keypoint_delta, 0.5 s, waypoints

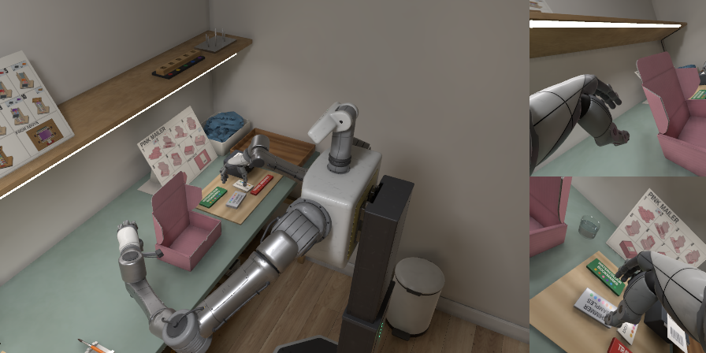R -106 1234 1707, -2 100 0, -95 -2 31, 77, tips 11 4 134, 25 97 135, 7 97 135, -11 97 131. L -425 1158 1251, -4 74 67, 44 61 -65, 56, tips 13 -15 134, 24 -87 136, 7 -87 135, -12 -88 131. Base. Camera 2171, 1 58 82, 100 -2 0

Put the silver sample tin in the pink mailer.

R505594500494500498506501504t500500500i500499500m500500500r500500500 L500500500502503497498498503t500501500i500500500m500500500r500500500 B500500500
